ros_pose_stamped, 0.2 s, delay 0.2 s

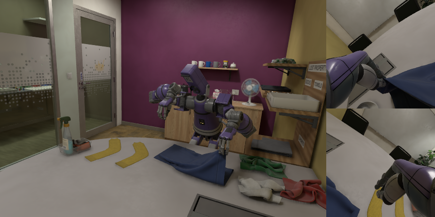R 643 -45 275, 17 -1 -99, 98 -5 17, 0, tips 12 38 121, 23 52 126, 3 51 125, -12 53 122. L 695 347 168, 21 -2 -98, -98 5 -21, 0, tips 15 -40 125, 22 -52 126, 6 -50 126, -13 -47 122. Base. Camera 1703 565 617, -84 -49 -22, -52 86 4
right_pose: {position: {x: 0.6435, y: -0.0448, z: 0.2747}, orientation: {x: 0.722, y: 0.687, z: 0.059, w: 0.062}}
right_gripper: {position: 0.0000}
right_thumb: {thumb_x: 0.0123, thumb_y: 0.0375, thumb_z: 0.1210}
right_index: {index_x: 0.0226, index_y: 0.0518, index_z: 0.1262}
right_middle: {middle_x: 0.0029, middle_y: 0.0515, middle_z: 0.1253}
right_ring: {ring_x: -0.0125, ring_y: 0.0527, ring_z: 0.1216}
left_pose: {position: {x: 0.6947, y: 0.3469, z: 0.1682}, orientation: {x: -0.686, y: 0.720, z: -0.079, w: 0.071}}
left_gripper: {position: 0.0000}
left_thumb: {thumb_x: 0.0151, thumb_y: -0.0404, thumb_z: 0.1248}
left_index: {index_x: 0.0216, index_y: -0.0522, index_z: 0.1262}
left_middle: {middle_x: 0.0058, middle_y: -0.0499, middle_z: 0.1260}
left_ring: {ring_x: -0.0127, ring_y: -0.0473, ring_z: 0.1220}
base: {forward: 0.0000, left: 0.0000, turn_left: 0.000}

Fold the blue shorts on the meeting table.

right_pose: {position: {x: 0.6015, y: -0.0234, z: 0.2266}, orientation: {x: 0.751, y: 0.658, z: 0.042, w: 0.045}}
right_gripper: {position: 0.0195}
right_thumb: {thumb_x: 0.0136, thumb_y: 0.0290, thumb_z: 0.1234}
right_index: {index_x: 0.0227, index_y: 0.0642, index_z: 0.1265}
right_middle: {middle_x: 0.0036, middle_y: 0.0639, middle_z: 0.1263}
right_ring: {ring_x: -0.0125, ring_y: 0.0639, ring_z: 0.1216}
left_pose: {position: {x: 0.6947, y: 0.3470, z: 0.1684}, orientation: {x: -0.685, y: 0.720, z: -0.079, w: 0.071}}
left_gripper: {position: 0.0001}
left_thumb: {thumb_x: 0.0206, thumb_y: -0.0810, thumb_z: 0.1005}
left_index: {index_x: 0.0185, index_y: -0.0263, index_z: 0.1128}
left_middle: {middle_x: 0.0048, middle_y: -0.0366, middle_z: 0.1183}
left_ring: {ring_x: -0.0127, ring_y: -0.0472, ring_z: 0.1220}
base: {forward: 0.0001, left: 0.0001, turn_left: -0.001}
